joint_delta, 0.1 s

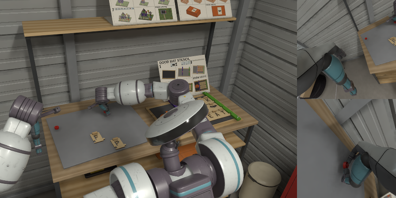R joints 137 13 -107 78 59 -81 63, 925 11 27, 2 -38 -93, 100 -2 3, 10, tips 24 36 133, 26 77 135, 8 55 84. L joints 28 85 61 130 90 -110 46, 455 476 304, 0 1 -100, -97 -26 0, 119, tips 21 14 152, 30 -130 154, 6 -130 154. Torso joints 283. Base. Camera -449 439 1021, 75 -40 -53, -44 -90 6

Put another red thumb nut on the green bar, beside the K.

R483547538532503550533490t500503499i500498499m500500500 L500501500500500500500500 B500500500
